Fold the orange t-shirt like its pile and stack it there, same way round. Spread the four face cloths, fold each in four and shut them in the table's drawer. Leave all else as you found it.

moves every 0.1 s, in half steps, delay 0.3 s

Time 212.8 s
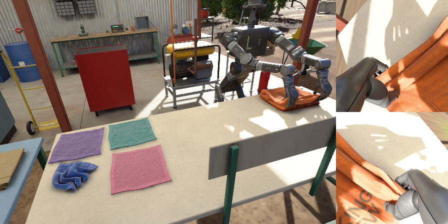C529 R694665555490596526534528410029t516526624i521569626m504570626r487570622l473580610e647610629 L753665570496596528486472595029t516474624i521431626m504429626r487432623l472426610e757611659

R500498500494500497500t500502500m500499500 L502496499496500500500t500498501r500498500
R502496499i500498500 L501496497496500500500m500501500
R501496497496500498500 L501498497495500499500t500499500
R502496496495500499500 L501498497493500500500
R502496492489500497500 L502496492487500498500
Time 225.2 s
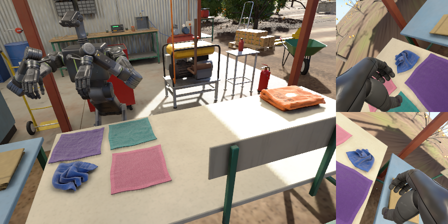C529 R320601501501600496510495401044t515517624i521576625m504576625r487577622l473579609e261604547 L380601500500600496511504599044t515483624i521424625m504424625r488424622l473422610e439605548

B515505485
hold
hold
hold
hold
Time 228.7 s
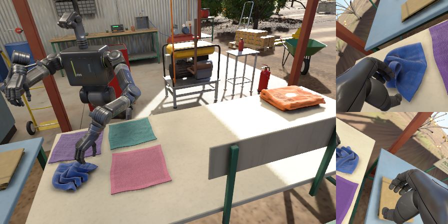C529 R311602485500600496497496400044t515517624i521576625m504576625r487577622l473579609e258604540 L392659439498600499580502561039t515480624i521426625m504425625r488425622l473424610e438618525

L487544505500534500500
L489544504499534498500
L490544506499534498500
L491540505500532500500
L494532506500522500500
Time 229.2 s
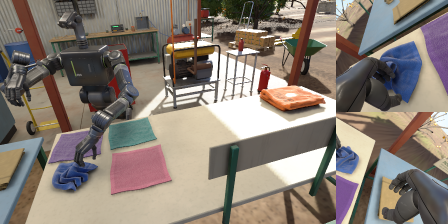C529 R311602485500600496497496400044t515517624i521576625m504576625r487577622l473579609e258604540 L391666439498600499589502546039t515480624i521426625m504425625r488425622l473424610e432618523

L496524505
L499520503
L499516503
L499510503
L502510503t499500500i501500500
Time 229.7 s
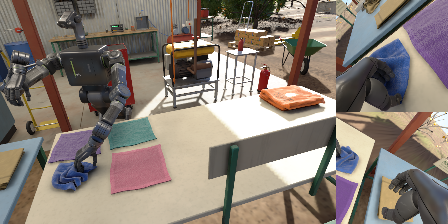C529 R311602485500600496497496400044t515517624i521576625m504576625r487577622l473579609e258604540 L389675440498600500596502529039t515480624i521426625m504425625r488425622l473424610e423615519

L502510503
Lm500500501r499499500
Lt499500501
Lt499496500i500504500m500504500r500505500l500503500
L499510503m500505500
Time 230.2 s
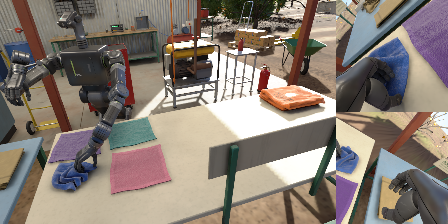C529 R311602485500600496497496400044t515517624i521576625m504576625r487577622l473579609e258604540 L389676440498600499596502530040t516481624i521426625m504426625r488426621l473424610e422615519

L497510502t499495500i500504500m500505500
L495510503i500504500m500505500r500505500l500503500
L497510502t500496500i500504500m500505500r500505500
L495510503t500495500i500504500m500505500l500504500
L495510503t500494500i500504500m500505500r500505500l500504500
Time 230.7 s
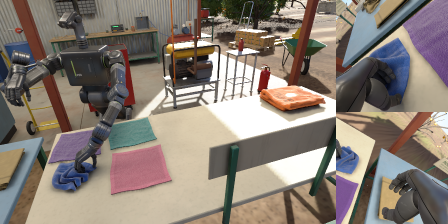C529 R311602485500600496497496400044t515517624i521576625m504576625r487577622l473579609e258604540 L388675439498600499596502530033t515479624i521430625m504431625r488431621l473426610e421614519

L496510505i500504500m500504500r500504500l500504499
L496510505t501494500i500504500m500504500r500504500l500505499
L495510503t501494499i500504500m500504500r500504500l500505500
L495510503t501493499i500504500m500504500r500504500l500504500
L495510503t501494500i500504501m500504501r500504500l500504500
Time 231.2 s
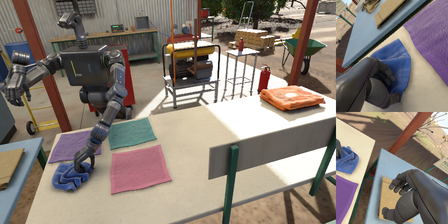C529 R311602485500600496497496400044t515517624i521576625m504576625r487577622l473579609e258604540 L387675439498600499596502530022t514475625i521437625m504439625r488439621l473433609e420613518

L495508503i500503500m500504500r500504500l500505500
Lt500496500i500504500m500504500r500504500
L496510505t500494500i500505500m500505500r500504500l500505500
L495510503r500504500l500505500
Lt501493500i500505500m500505500r500504500l500505500
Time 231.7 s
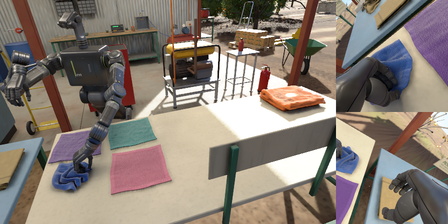C529 R311602485500600496497496400044t515517624i521576625m504576625r487577622l473579609e258604540 L385675438498600499596502529010t515470625i521443625m504445625r488444621l473440609e418612517

Lt501498499i500505499m500505500r500504500l500505500
Li500505499m500505500r500504500l500505500
Lt502487496i499505498m500502498l500505500
L503510505t504469489i498512495m501505496r500502500
Lt506455479i498519490m501509494
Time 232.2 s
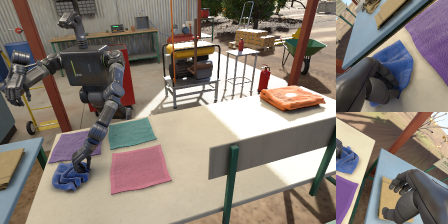C529 R311602485500600496497496400044t515517624i521576625m504576625r487577622l473579609e258604540 L384675438498600499596502529004t514469625i521449625m504450626r488450621l472447609e416611517

Lt507454474i498521488m501511493
Lt507457475
Li499519489m501514492
Li498520489m502514493
L501500506500498500500
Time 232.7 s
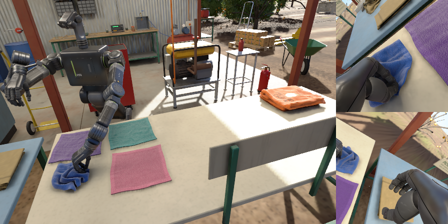C529 R311602485500600496497496400044t515517624i521576625m504576625r487577622l473579609e258604540 L384675438498600499596502529000t515459623i521453624m503449625r488452622l472451609e416611517

L503484505500496500500
L503468505502494499500t508464478
L500454504500494500500t508468480i497522488
L499450505500494500500
L500452504
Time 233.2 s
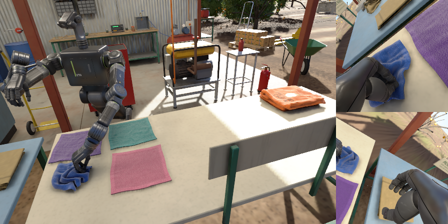C529 R311602485500600496497496400044t515517624i521576625m504576625r487577622l473579609e258604540 L384673438498600499595502531000t513452621i521452625m503453624r488453621l472451609e420614518

L499452503500496500500
L501452502500494500500
L499462503i497520489m503508495r500496500l500496500
L499478503
Lt506474485i497517491m501508495
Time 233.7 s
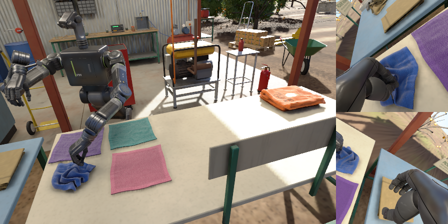C529 R311602485500600496497496400044t515517624i521576625m504576625r487577622l473579609e258604540 L384663439499600499594501535000t513452621i521452625m502453624r488453621l472451609e425614519

Lt503482489i498512494m497506496
Lt501490494i499508497m497504498
Lt501496497i499504499m500502500
L499494505500506500500t500507501i499495502m499493502r499492502l498492502
L497492506500510500500t499527503i501478504m498476503r499480502l498483503
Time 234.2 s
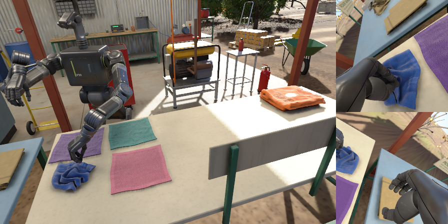C529 R311602485500600496497496400044t515517624i521576625m504576625r487577622l473579609e258604540 L384659439499600499593501536000t514450620i524454624m504450625r488449621l472447609e427614520

L498490508500514500500t499540503i501465503m498467503r500469500l499474501
L496490509500514500500t500535502i501468501m500472500r501477499l501476499
L496490509500516500500i499478499m502484498l501483498
L495490507498514501500t501507500i498488498m502493498r500493499l502490498
L498490508500514500500i498495497
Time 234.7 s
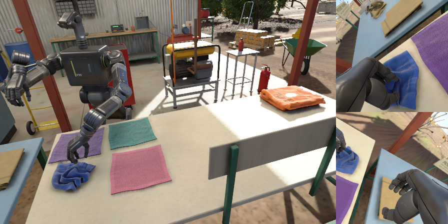C529 R311602485500600496497496400044t515517624i521576625m504576625r487577622l473579609e258604540 L384658440499600500595501530038t513480624i524430629m501424628r487425623l470426612e426613519

L498490508500514500500i498499498
L496490509500516500500t501500500
L496490509500514500500t501499501i499501499m500501499
L496490509500514500500
L498492508500514500500
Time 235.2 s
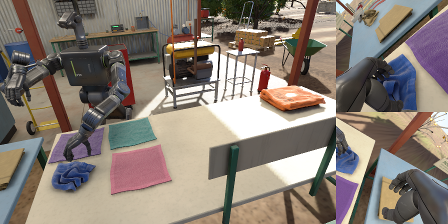C529 R311602485500600496497496400044t515517624i521576625m504576625r487577622l473579609e258604540 L383656441498600500599502516064t514493624i522414626m504414626r487414622l473412609e424609517

L498490508500516500500
L498490508500514500500
hold
hold
hold
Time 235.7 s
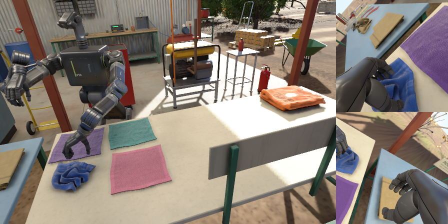C529 R311602485500600496497496400044t515517624i521576625m504576625r487577622l473579609e258604540 L382654442498600500600502504062t515492625i521415625m504415625r487414622l473412609e420606515

R501504502 L499502503
R501518502e509530495 L499518503e492520498
R500536500e514554492 L499538503e489546497
R500552500e516570491 L499556503502502499500e489564497
R500554500e512570489 L501554502e494570497
R499550503e509566488 L499550503e501574497
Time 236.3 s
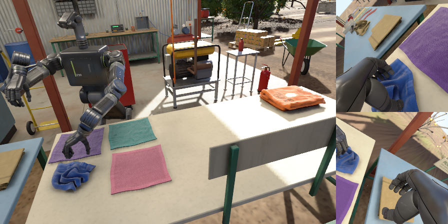C529 R311603485500600496497496400044t515517624i521576625m504576625r487577622l473579609e259606540 L382655443498600500600502503062t515492625i521415625m504415625r487414622l473412609e420607515

R499542503500500500500e502552487 L499540503e503574498
R500536504e494540485 L500534504e503574498
R500522504e492526482 L502522503e502568496
R500506504 L501504502498498501500e501540497
hold
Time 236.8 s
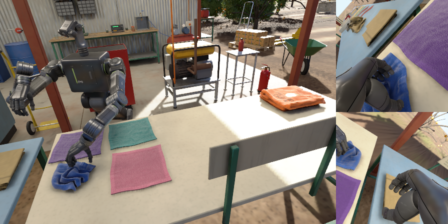C529 R311616485500600496497496400044t515517624i521576625m504576625r487577622l473579609e261622537 L382669443498600501600502502062t515492625i521415625m504415625r487414622l473412609e419625515

hold
R500500504
hold
hold
L499502503
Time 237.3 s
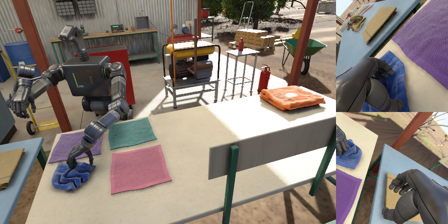C529 R311619485500600496497496400044t515517624i521576625m504576625r487577622l473579609e260625535 L382671443498600500600502503062t515492625i521415625m504415625r487414622l473412609e420634515

L499504503500502500500
L499510503
L499514503
L499518503
L499518503
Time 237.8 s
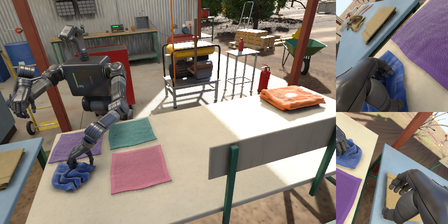C529 R311619485500600497497497400044t515517624i521576625m504576625r487577622l473579609e260625535 L382672443498600500600502502062t515492625i521415625m504415625r487414622l473412609e420634515

L499512503
hold
L501508502502500499500i500499500
Lt501499500m501499501
hold
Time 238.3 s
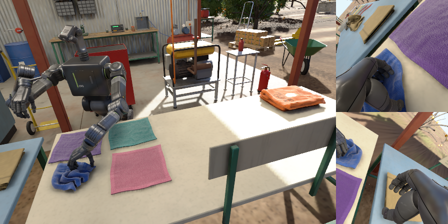C529 R311619485500600496497496400044t515517624i521576625m504576625r487577622l473579609e260625535 L382675443498600500600502502062t515492625i521415625m504415625r487414622l473412609e419634515

Lt500497499i500504500m500504500r500504500l500503500
Lt500495500i500506500m500505500r500505500l500504500
L500508504500500500500r500505500l500504500
Lt500494500i500505500m500505500r500505500l500504500
L498508504i500505500m500505500r500505500l500504500
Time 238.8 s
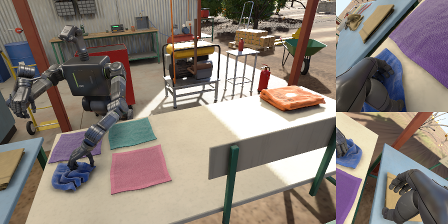C529 R311619485500600497497497400044t515517624i521576625m504576625r487577622l473579609e260625535 L382676443499600500600501502061t515492624i521416625m504416625r487416622l473414610e418634514

Lt500495500i500505500m500505500r500505500
Lt500495500i500505500m500505500r500505500l500503500
L500506504t500495500i500505500m500505500r500505500l500504500
L499506503t500495500i500505500m500505500r500505500
L499508503t500495500i500505500m500504500r500505500l500503500
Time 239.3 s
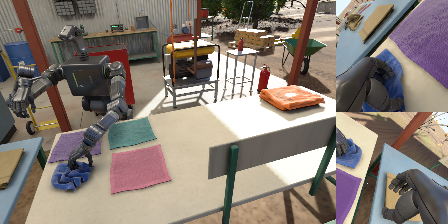C529 R311619485500600497497497400044t515517624i521576625m504576625r487577622l473579609e260625535 L381676443499600500600501502050t515488624i521423625m504424625r487424622l473420609e418634515

L499508503t500495500i500505500m500504500r500505500l500504500
Lt500495500i500505500m500504500r500505500
L499508503t501495500i500505500m500504500r500505500l500504500
L499508503t501495500i500505500m500504500r500505500l500504500
L498508504t501495500i500505500m500504500r500505500l500504500
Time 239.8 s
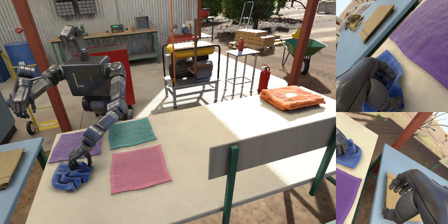C529 R311619485500600497497497400044t515517624i521576625m504576625r487577622l473579609e260625535 L381676443499600500600501502040t514484624i521429625m504430625r487431622l473426609e418634515

Lt500495500i500505500m500504500r500505500l500505500
L500508504t500495500i500505500m500504500r500505500l500505500
L500508504t500495500i500505500m500504500r500505500l500505500
Lt501495500i500505500m500504500r500505500l500506500
L499508503t501494500i500505500m500504500r500506500l500506500
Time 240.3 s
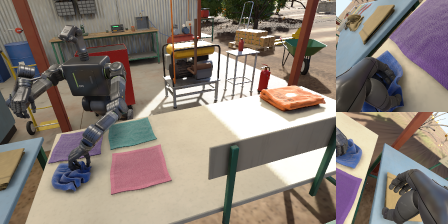C529 R311619485500600497497497400044t515517624i521576625m504576625r487577622l473579609e260625535 L380675443499600500600501502029t515480624i521435625m504436625r487439622l473432610e417634514

L499508503t501494500i500506500m500504500r500506500l500506500
L499508503t500494500i500506500m500504501r500506500l500506500
Lt500494500i500506500m500504501r500506500l500506500
Lt500493500i500506499m500505500r500505500l500506500
L502508503t500494500i500506499m500505500l500506500
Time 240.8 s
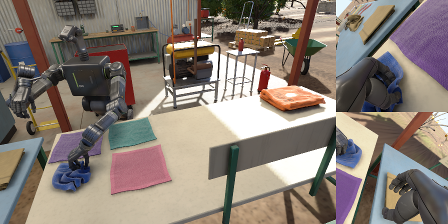C529 R311619485500600497497497400044t515517624i521576625m504576625r487577622l473579609e260625535 L379675443498600500600502502016t515473624i521443626m504442625r487448622l473442610e417634514

Lt500493500i500506499m500505500l500506499
Lt500492500m500505500
Lt500497500i499504499m500506500
Lt501484495i498508497m500504498
Lt504466486i497517492m501509495
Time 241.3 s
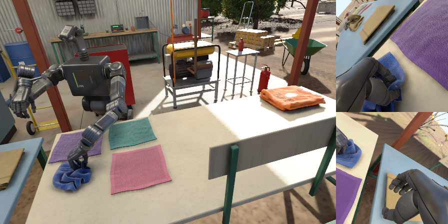C529 R311619485500600497497497400044t515517624i521576625m504576625r487577622l473579609e260625535 L379675443499600500600501502005t515469626i522449626m504448626r487453622l472451609e417634514

Lt507453475i497525487m501513492
Lt507452473i497526486
hold
hold
L500500504
L502488503
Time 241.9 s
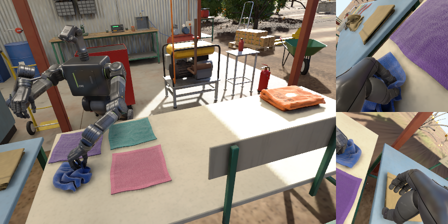C529 R311619485500600497497497400044t515517624i521576625m504576625r487577622l473579609e260625535 L379675442499600500600501502001t515466625i521451625m506449626r487453622l472451609e417634514

L502476503500498500500
L501468502500496500500m498514492
L501466502
L501466502500498500500
L500464500500498500500t507454474
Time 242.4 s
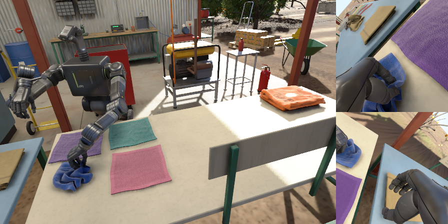C529 R311619485500600497497497400044t515517624i521576625m504576625r487577622l473579609e260625535 L379673442499600500600501503001t515466625i521450625m507449626r487453622l472451609e417634514

L500466500500496500500
L501456497499494503500
L502442496499492503500i497526486
L503430494500492504500
L503426494500490504500
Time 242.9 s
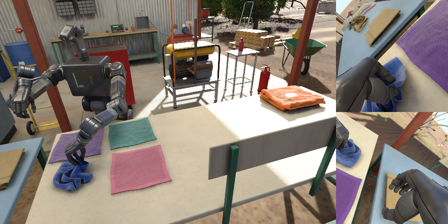C529 R311619485500600497497497400044t515517624i521576625m504576625r487577622l473579609e260625535 L379664442498600500600502506001t514465625i521450625m504449626r487453622l472451609e418631513

L503428494499490505500
L502426492499490505500
L502428492499490505500
L502426492500490504500
L503428494500490504500
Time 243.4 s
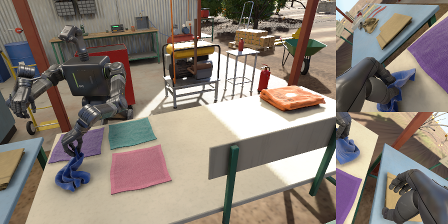C529 R311619485500600497497497400044t515517624i521576625m504576625r487577622l473579609e260625535 L380648440495600499599506513001t514465625i521450625m504449626r487453622l472451609e419626512

L503428494499490505500
L502420496497488506500
L504408502496488509500
L504398507497488511500
L503398510497488511500
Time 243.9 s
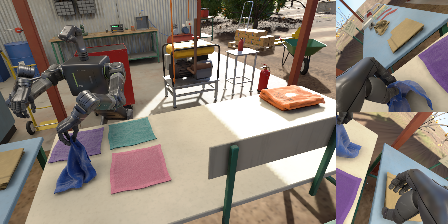C529 R311619485500600497497497400044t515517624i521576625m504576625r487577622l473579609e260625535 L380631437490599498597510522001t514465625i521450625m504448626r487453622l472451609e419618509

L502398508495488512500
L503398510495488512500
L503396510495488512500
L502398511497488511500
L501398509497488511500
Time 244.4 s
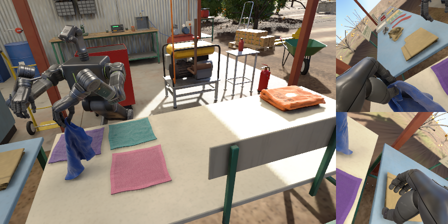C529 R311619485500600497497497400044t515517624i521576625m504576625r487577622l473579609e260625535 L381604438480598493592521532001t514465625i521450625m504448626r487453622l472451609e421607508

L501398509495488512500
L501424506496490509500
L500464504
L501492502
hold
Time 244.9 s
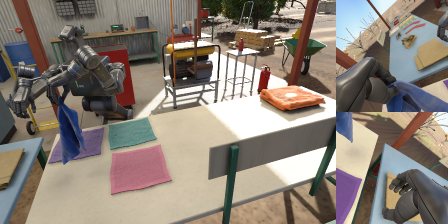C529 R311619485500600497497497400044t515517624i521576625m504576625r487577622l473579609e260625535 L381582440473595488587530540001t514465625i521450625m504448626r487453622l472451609e420596508

hold
hold
hold
B499502501
B497506503
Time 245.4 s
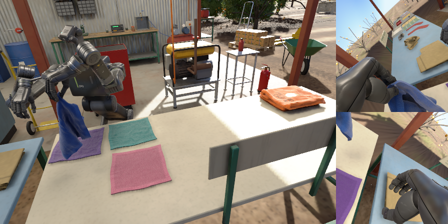C529 R311619485500600497497497400044t515517624i521576625m504576625r487577622l473579609e260625535 L381579440472595487586531541001t514465625i521450625m504448626r487453622l472451609e420594508

B493514506
B489522510
B486529513
L510498506 B483535516
B479542519
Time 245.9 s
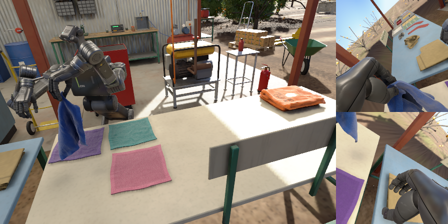C529 R315619485501600497498497400044t515517624i521576625m504576625r487577622l473579609e263625535 L386579441473595487586530542001t514465625i521450625m504448626r487453622l472451609e424594509

B476547522
B474551524
B472555525
B469560527
B468563529
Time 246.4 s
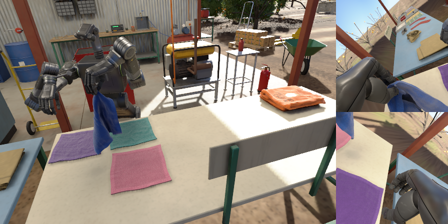C529 R351619492500600497506497400044t515517624i521576625m504576625r487577622l473579609e295625538 L424579454473595485582531548001t514465625i521450625m504448626r487453622l472451609e457594525

B467564530
B467565530
B467564529
B467563529
B467562529
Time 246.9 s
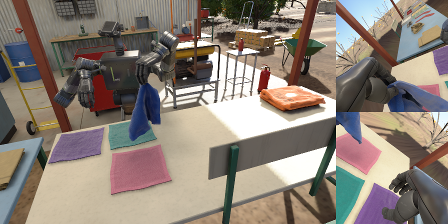C529 R398619506501600497517497401044t515517624i521576625m504576625r487577622l473579609e337625546 L475580476475595482577531557001t513465625i521450625m504448626r487453622l472451609e500594550

B469561528
B471557526
B473554525
B476547522
B478543520
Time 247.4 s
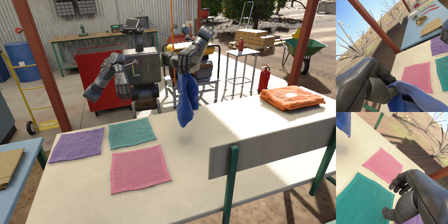C529 R441619525501600497527497404044t515517624i521576625m504576625r487577622l473579609e378625558 L522579502477595480570531564000t513465625i521450625m504448626r487453622l472451609e539594579

B481537517
B485531514
B489523511
B492516508
B496508504
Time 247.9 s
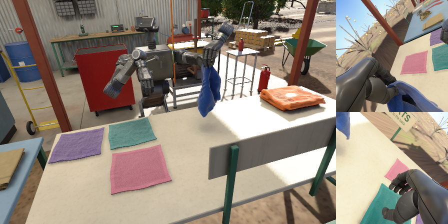C529 R469619540501600497533496406044t515517624i521576625m504576625r487577622l473579609e403625568 L551579523478595478566531569000t513465625i521450625m504448626r487453622l472451609e562594600

hold
hold
hold
hold
hold
